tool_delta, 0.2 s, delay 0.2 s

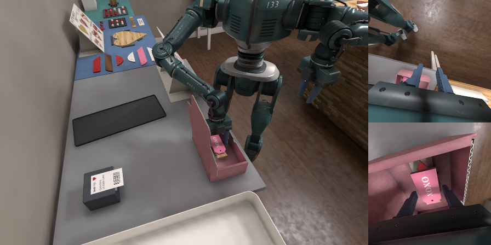R 107 711 565, 6 97 -25, 97 1 25, 63. L 392 469 570, -2 100 0, 34 1 -94, 34. Base. Camera 756, -4 71 70, 100 5 0

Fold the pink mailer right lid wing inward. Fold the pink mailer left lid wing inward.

R490506444500501500490 B500500500
